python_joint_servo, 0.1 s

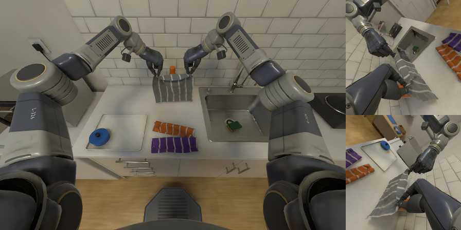R joints 18 94 -67 39 104 -81 -72, 665 -91 1204, 25 0 -97, 1 100 0, 0, tips 15 41 125, 16 56 127, 7 45 63, -10 43 56, -22 42 51. L joints 19 99 -87 39 124 -74 -76, 665 85 1193, 25 0 -97, 0 100 0, 0, tips 14 -39 125, 16 -53 126, 6 -45 62, -10 -43 56, -22 -42 51. Torso joints 685. Base. Head 0 52. Camera 112 0 1539, 62 0 -79, 0 -100 0
right.servo_j([0.310, 1.636, -1.172, 0.683, 1.822, -1.420, -1.265])
right.gripper.move(0.000)
right.move_thumb(0.015, 0.041, 0.125)
right.move_index(0.016, 0.056, 0.127)
right.move_middle(0.007, 0.045, 0.063)
right.move_ring(-0.010, 0.043, 0.056)
right.move_little(-0.022, 0.042, 0.051)
left.servo_j([0.323, 1.734, -1.512, 0.681, 2.164, -1.300, -1.323])
left.gripper.move(0.000)
left.move_thumb(0.014, -0.039, 0.125)
left.move_index(0.016, -0.053, 0.126)
left.move_middle(0.006, -0.045, 0.062)
left.move_ring(-0.010, -0.043, 0.056)
left.move_little(-0.022, -0.042, 0.051)
torso.move(0.685)
base.move(0.000, 0.000, 0.000)
head.move(-0.001, 0.900)

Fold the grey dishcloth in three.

right.move_thumb(0.015, 0.055, 0.122)
right.move_index(0.019, 0.040, 0.121)
right.move_ring(-0.010, 0.044, 0.055)
right.move_little(-0.021, 0.041, 0.051)
left.move_thumb(0.016, -0.052, 0.121)
left.move_index(0.018, -0.040, 0.121)
left.move_little(-0.021, -0.041, 0.051)
